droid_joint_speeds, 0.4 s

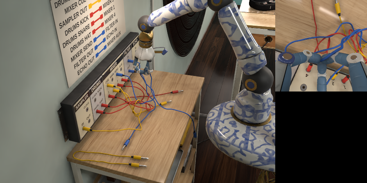R joints 23 28 19 94 -11 55 -85, 558 -79 159, 8 -2 -100, 10 100 -1, 0, tips 0 -8 133, 6 5 133, -5 5 133. Torso joints 582. Base. Camera 90 1079 896, 33 -76 -56, -93 -37 -5

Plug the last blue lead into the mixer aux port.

[0.06, 0.08, 0.09, -0.08, -0.03, -0.02, -0.37, 1.00, 0.000, 0.000, 0.000, 0.000, 0.000, 0.000, 0.000, 0.000, 0.000, 0.000, 0.000, 0.000, 0.000]
